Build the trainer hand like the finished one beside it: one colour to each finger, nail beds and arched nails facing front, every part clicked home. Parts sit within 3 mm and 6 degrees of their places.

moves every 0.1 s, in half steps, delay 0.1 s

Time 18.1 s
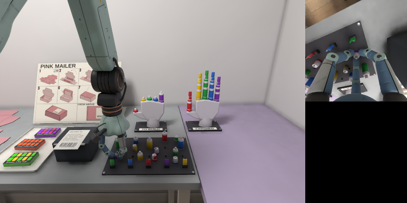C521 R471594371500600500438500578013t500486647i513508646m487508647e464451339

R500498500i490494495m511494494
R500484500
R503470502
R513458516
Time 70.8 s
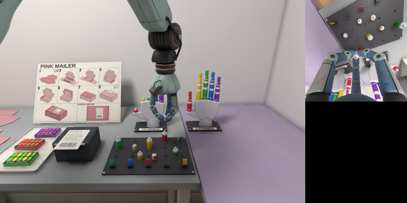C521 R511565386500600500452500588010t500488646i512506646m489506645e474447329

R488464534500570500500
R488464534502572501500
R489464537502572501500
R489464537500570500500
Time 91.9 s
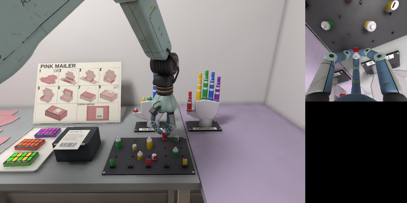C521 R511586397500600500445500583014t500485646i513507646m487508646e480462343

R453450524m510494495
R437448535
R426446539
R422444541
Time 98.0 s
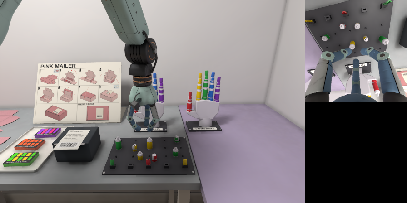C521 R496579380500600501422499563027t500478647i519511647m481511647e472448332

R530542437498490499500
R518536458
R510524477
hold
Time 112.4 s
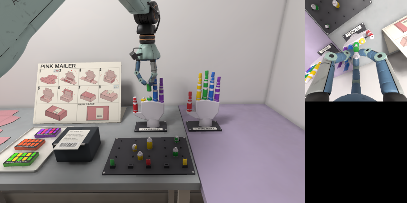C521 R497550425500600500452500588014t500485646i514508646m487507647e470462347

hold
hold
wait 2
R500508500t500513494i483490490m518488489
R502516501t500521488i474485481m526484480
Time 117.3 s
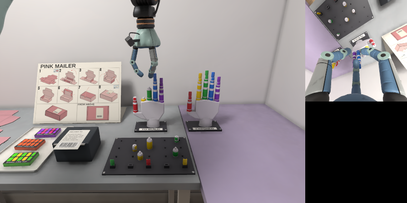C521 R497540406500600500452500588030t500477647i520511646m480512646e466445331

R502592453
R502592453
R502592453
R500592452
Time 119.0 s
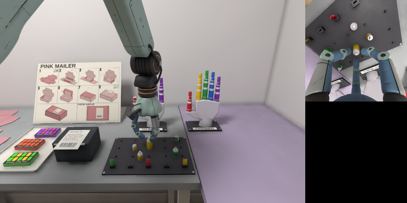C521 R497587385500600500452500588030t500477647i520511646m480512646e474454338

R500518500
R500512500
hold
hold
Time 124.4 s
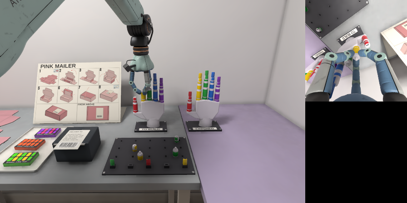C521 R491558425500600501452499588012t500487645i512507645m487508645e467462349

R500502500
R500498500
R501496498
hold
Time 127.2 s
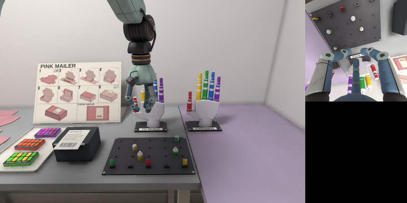C521 R494564386500600500428500570027t500478646i519511647m481511647e467443327

R512568410500476500500
R511564415500480500500
R509560421498484499500
R508552438498488499500
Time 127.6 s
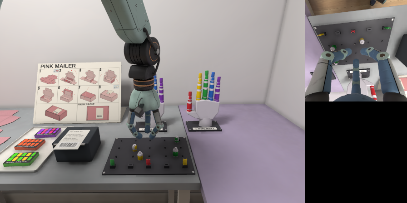C521 R496579367500600501418500557027t500478646i519511647m481511647e472444326

R505540458
R503526477
hold
R500502500
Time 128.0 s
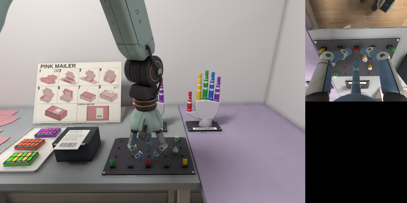C521 R497586359500600500416500554027t500478646i519511647m481511647e474446327

hold
hold
hold
R500512500
R500524500
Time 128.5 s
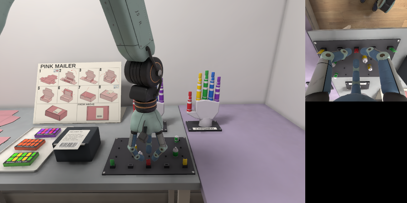C521 R497586359500600500416500554027t500478646i519511647m481511647e475446328

R500526500
R500522500
R500516500
R500510500
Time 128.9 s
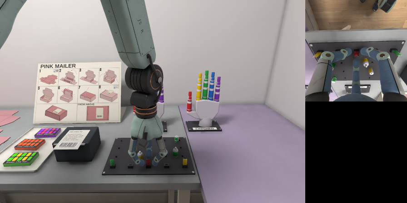C521 R497592359500600500416500554027t500478646i519511647m481511647e477449331

hold
hold
hold
Rt500504500i495497500m505497500
hold
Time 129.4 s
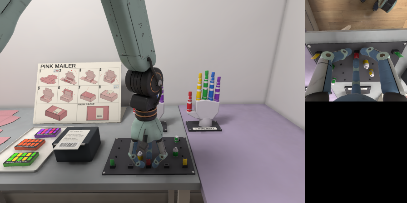C521 R497592359500600500416500554026t500479646i518510647m482511647e477450331

R499500502t500504501m505497500
Rt500504501i495497500m505497500
Rt500505500i495497500m505497500
Rt500506500i495497500m505497500
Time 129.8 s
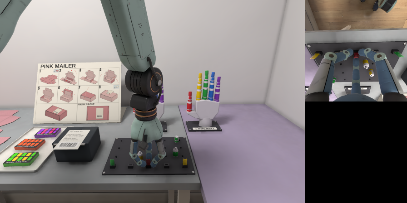C521 R497592359500600500416500554013t500485647i512507647m488507647e477450331

Rt500506499i495497499m505497499
Rt500505500i495497500m505497500
Rt500505500i495497500m505497500
Rt500501499i498499498m503498498
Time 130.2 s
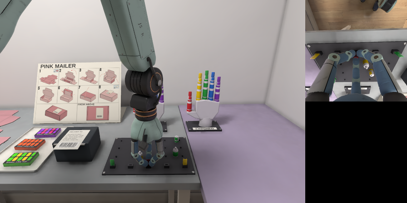C521 R497592359500600500416500554003t500490647i508504648m492505648e477450331

Rt500504497i493497495m507496495
Rt500505496i493496494m508496494
Ri493497496m507496495
hold
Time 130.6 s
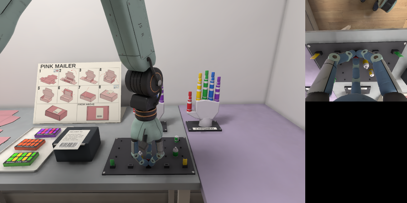C521 R497592359500600500416500554002t500491646i507504646m492504646e477450331

Rt500504498
hold
hold
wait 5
R500484500
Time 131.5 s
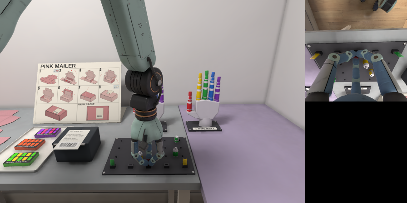C521 R497592359500600500416500554002t500491646i507504646m492504646e477450331

R499468502
R495460519
R489456543
R485454564499498502500
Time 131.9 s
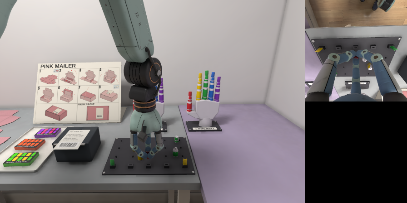C521 R496584364500600500416500554002t500491646i507504646m492504646e473446328

R481452582
R479452591
R479454591
R481454589
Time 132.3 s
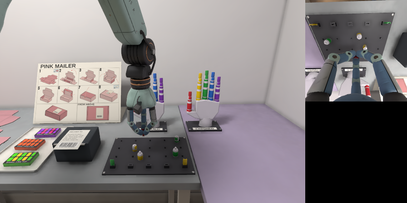C521 R492574382500600499415500553002t500491646i507504646m492504646e468446330

R479454591
R479454591
R478454590
R478454590503498500500
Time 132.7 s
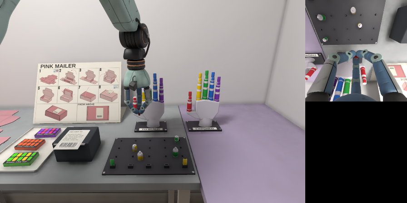C521 R487564402500600499415500553002t500491646i507504646m492504646e465449336

R481454589
R483458583
R483466573
R488482554
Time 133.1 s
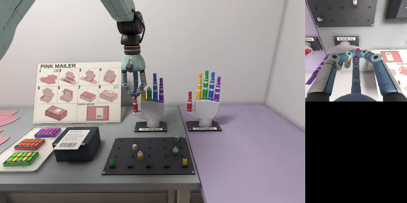C521 R483555420500600500415500552002t500491646i507504646m492504646e463455343

R492494537
R496500518
hold
R500500500
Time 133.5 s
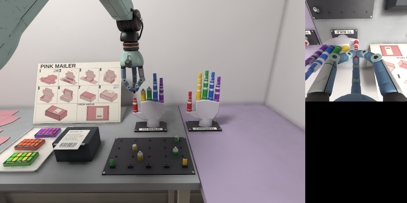C521 R482554425500600500415500552002t500491646i507504646m492504646e463458346

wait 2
R500510500500494500500t500506497i491496495m511494494
R498520499500488500500t500507496i490496494
R498520499m512494493
R500514500500496500500
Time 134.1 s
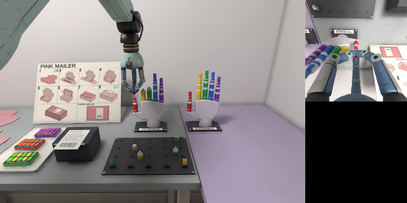C521 R482557425500600500412500548001t500491646i507504646m492504646e463459347

R500510500t500507497
R500508500
R500508500i490496495
R500508500
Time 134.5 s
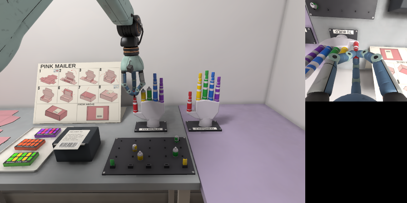C521 R482559425500600500412500547001t500491646i507504646m492504646e463459348

hold
hold
R500510500t500508496i488495493m513492492
R500516500m514492491
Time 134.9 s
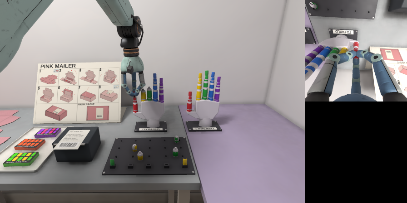C521 R482559425500600500412500547001t500491646i507504646m492504646e463460348

R500516500i487495493
R500514500
hold
hold
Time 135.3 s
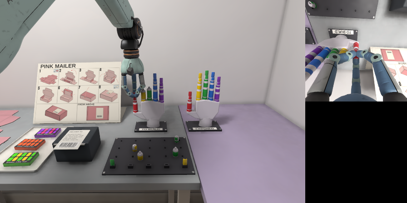C521 R482561425500600501412500547000t500492646i507504645m492504646e464460348

R500506500
R500502500
R500502500
R500500500
hold
R500500500
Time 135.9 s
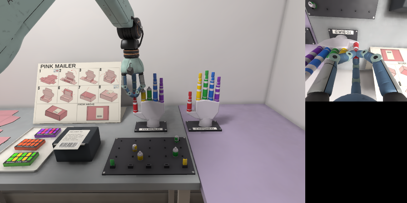C521 R482560425500600500412500547002t500491646i507504646m491505647e464460348

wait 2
Rt500504498i493498497m507496496
Rt500501500i499500500m501500500
Rt500498500i502501500m498501500
Rt500496500i504502500m497502500
Rt500489500i510506500m491505500
Rt500487500i511507500m489506500
Rt500491500m492505500
Rt500497500
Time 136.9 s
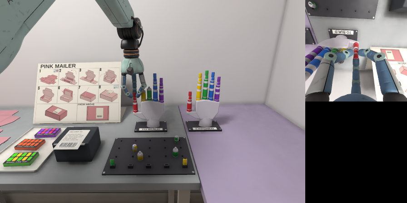C521 R482561425500600500412500547023t500479646i516509646m483509646e464460348

Rm499501500
hold
R500494500
R500482500
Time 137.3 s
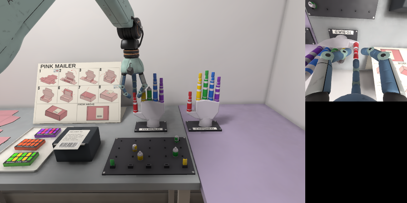C521 R482560425500600500412500547028t500478646i519511646m481511646e463460348

R500472500
R500464500
R500466487500502500500
R499474466500506500500
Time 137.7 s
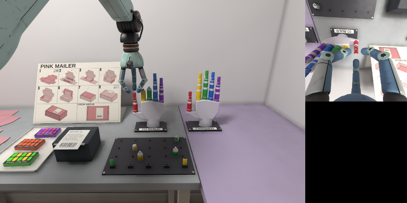C521 R482553424500600501412500547028t500478646i520511646m481511646e463457345

R504488440499510502500
R519508421499516502500
R536528416500522500500
R548542423498524499500
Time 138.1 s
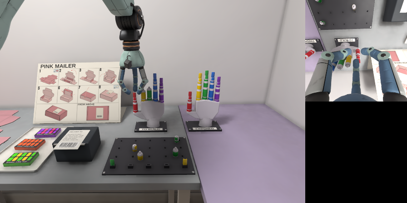C521 R486555408500600501418499557028t500478646i520511646m481511646e464448336

R557550431498526499500
R562552437500530500500
R564552438500530500500
R565554437500528500500
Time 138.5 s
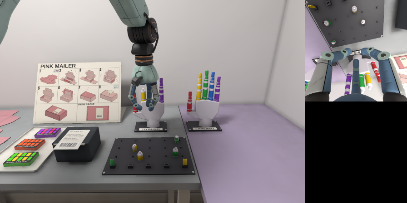C521 R499566394500600501432499573028t500478646i520511646m481511646e470448333

R565554437498528499500
R564554438498526499500
R560552440500522500500
R555550444500518500500
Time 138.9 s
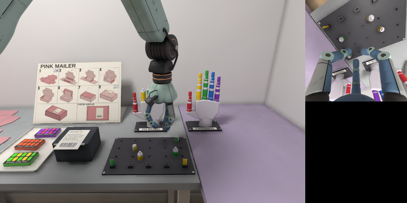C521 R512577380500600500447499585028t500478646i520511646m481511646e478451332

R545544456498512499500
R529536472498506499500
R514524486
hold
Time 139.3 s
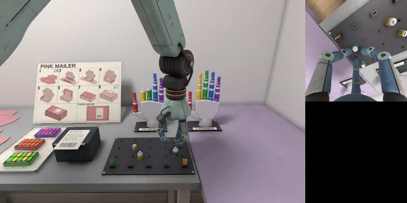C521 R519585374500600500452500588028t500478646i520511646m481511646e484454332

R501502498
hold
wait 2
R500514500
R500528500
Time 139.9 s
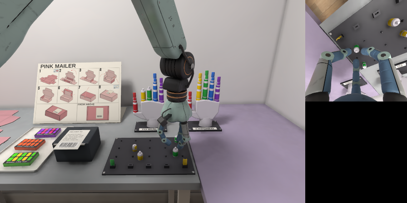C521 R519585374500600500452500588028t500478646i520511646m481511646e484455333

R500532500
R500526500
R500518500
R500510500
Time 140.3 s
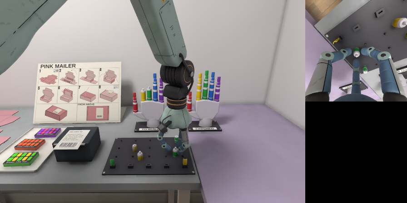C521 R519592373500600500452500588028t500478646i520511646m481511646e486459335

R500506500
hold
hold
hold
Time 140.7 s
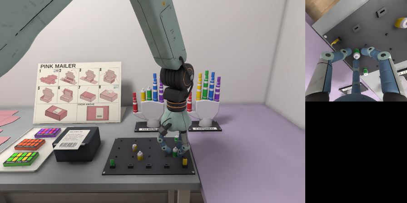C521 R519593373500600500452500588028t500478646i520511646m481511646e487459335

Rt500504500i497498500m504498500
hold
Rt500504500i497498500m504498500
Rt500504500i496498500m504498500
Rt500504500m504498500
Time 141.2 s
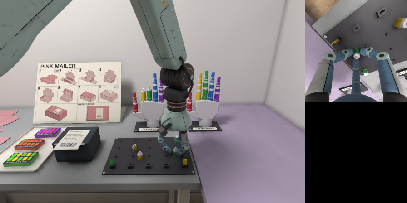C521 R519593373500600500452500588019t500483646i516509646m485509646e487459335

Rt500504500i496498500m504498500
Rt500504500i496498500m504497500
Rt500500499i499499500m501499499
Rt500503498i495497497m505497497
Rt500506496i491495494m510495494
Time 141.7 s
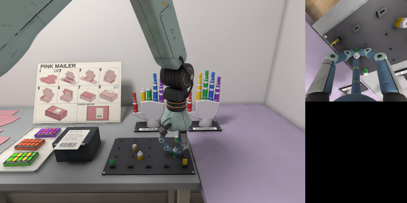C521 R519593373500600500452500588015t500485646i514508647m487507647e487459335

Rt500508496i489494494m511494494
Ri490495495
R500492500t500507497
R500476500
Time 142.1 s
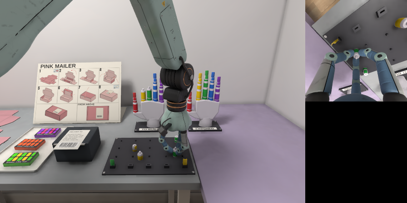C521 R519593373500600500452500588012t500486645i513507646m488507646e486459335

R495460506
R489448517
R482436532
R475426544
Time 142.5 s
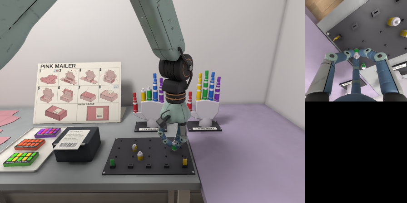C521 R518583376500600500452500588012t500486645i513508646m488507646e482453332

R469420552
R468418554
R468418554
R469418555
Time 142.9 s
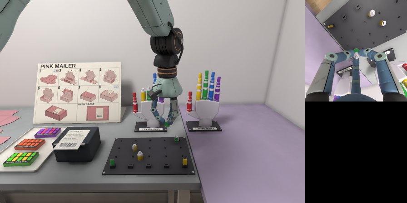C521 R512566387501600500452500588012t500486645i513508646m488507646e474448330

R469420555
R468420554
R468420554
R469418555
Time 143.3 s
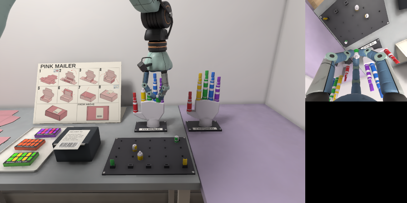C521 R505548399500600500452501588012t500486645i513508646m488507646e469446330

R470422558
R472428565
R479450575
R489482585
